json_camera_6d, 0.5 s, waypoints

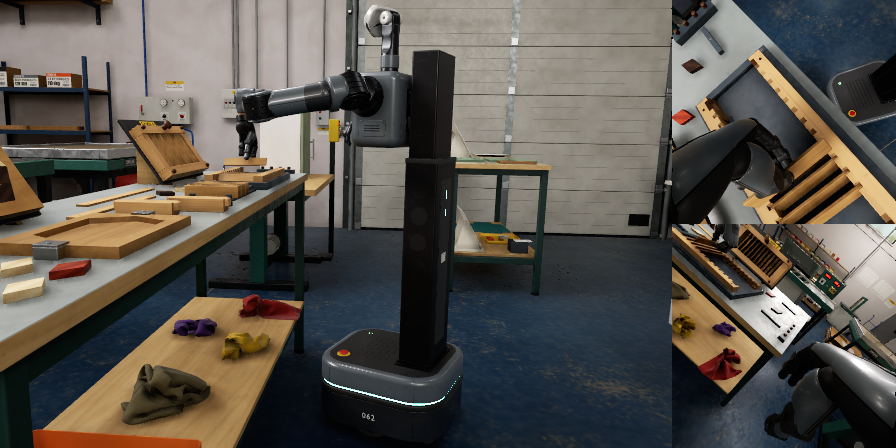R 96 -371 2558, -2 99 16, -100 -2 -4, 52, tips 17 12 124, 27 81 125, 6 81 125, -16 81 121. L -321 -239 2037, -8 85 -53, -9 -53 -84, 0, tips 16 -40 123, 24 -56 124, 6 -56 124, -14 -43 56. Base. Camera 1051, 2 -99 -17
{"right": {"position": [0.096, -0.371, 2.558], "rotation": [0.034, 0.163, -0.986, -0.999, -0.016, -0.038], "gripper": 0.052, "thumb": [0.017, 0.012, 0.124], "index": [0.027, 0.081, 0.125], "middle": [0.006, 0.081, 0.125], "ring": [-0.016, 0.081, 0.121]}, "left": {"position": [-0.321, -0.239, 2.037], "rotation": [0.993, 0.019, -0.114, -0.087, -0.532, -0.842], "gripper": 0.000, "thumb": [0.016, -0.040, 0.123], "index": [0.024, -0.056, 0.124], "middle": [0.006, -0.056, 0.124], "ring": [-0.014, -0.043, 0.056]}, "base": [0.000, 0.000, 0.000]}

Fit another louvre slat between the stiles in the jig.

{"right": {"position": [0.096, -0.371, 2.557], "rotation": [0.035, 0.162, -0.986, -0.999, -0.017, -0.038], "gripper": 0.052, "thumb": [0.017, 0.012, 0.124], "index": [0.027, 0.082, 0.125], "middle": [0.006, 0.082, 0.125], "ring": [-0.016, 0.082, 0.121]}, "left": {"position": [-0.319, -0.230, 2.077], "rotation": [0.993, 0.020, -0.118, -0.085, -0.576, -0.813], "gripper": 0.000, "thumb": [0.020, -0.064, 0.112], "index": [0.023, -0.043, 0.119], "middle": [0.006, -0.044, 0.118], "ring": [-0.013, -0.043, 0.056]}, "base": [0.000, 0.000, 0.000]}
